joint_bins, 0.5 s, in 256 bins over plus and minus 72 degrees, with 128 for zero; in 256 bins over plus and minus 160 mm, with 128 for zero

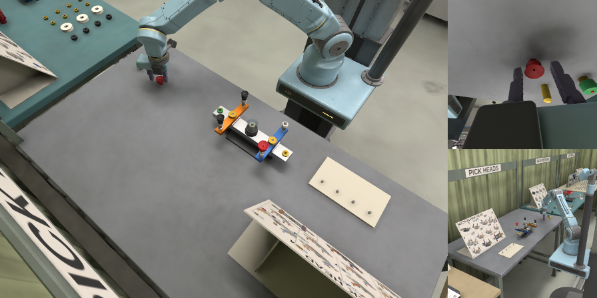R joints 38 47 -4 80 -14 63 -91, 515 -397 30, -1 0 -100, 50 -87 0, 42. Torso joints 480. Base. Camera 951 228 775, -40 -31 -86, -63 78 1

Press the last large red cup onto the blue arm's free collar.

128 129 128 128 128 126 128 75 128 128 128 128
